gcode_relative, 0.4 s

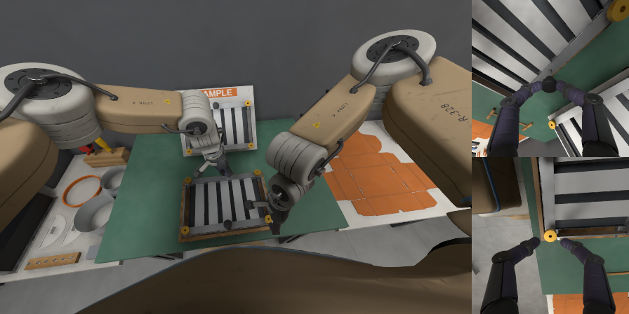R 215 -139 86, 0 0 -100, 99 -11 0, 34, tips 0 -25 146, 0 25 147. L 401 -2 92, 12 -13 -98, 71 71 0, 19, tips 0 16 145, 0 -19 146. Base. Camera 90 -11 605, 58 -8 -81, -14 -99 0

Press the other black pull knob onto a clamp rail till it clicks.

T1 G91 G1 X0.0 Y0.0 Z0.0 A0.0 B0.0 C0.0 S33.3
T2 G91 G1 X-0.7 Y0.8 Z-4.2 A0.0 B0.0 C0.0 S4.0
T2 M100 (index) 0.0 0.8 -1.0
